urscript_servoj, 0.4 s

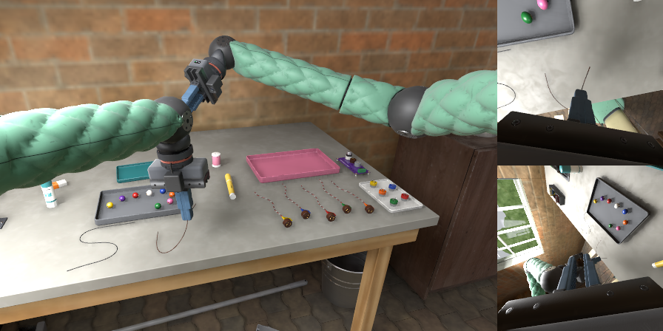R joints 54 48 -40 77 116 -89 17, 875 -367 236, -6 83 -55, 4 -55 -84, 15. L joints 81 7 -98 83 87 -79 -164, 734 -218 69, -9 -4 -99, -87 -48 10, 0. Torso joints 734. Camera 282 193 480, 52 -73 -44, -81 -58 1
servoj([0.9347, 0.8353, -0.6916, 1.3393, 2.0297, -1.5466, 0.2930]) # right
rq_move(221) # right
servoj([1.4110, 0.1142, -1.7024, 1.4548, 1.5190, -1.3819, -2.8595]) # left
rq_move(255) # left
set_torso([0.734])

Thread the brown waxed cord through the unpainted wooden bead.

servoj([0.9310, 0.8246, -0.6971, 1.3674, 2.0210, -1.5229, 0.3183]) # right
rq_move(255) # right
servoj([1.3775, 0.2043, -1.5154, 1.4897, 1.7419, -1.3080, -2.4496]) # left
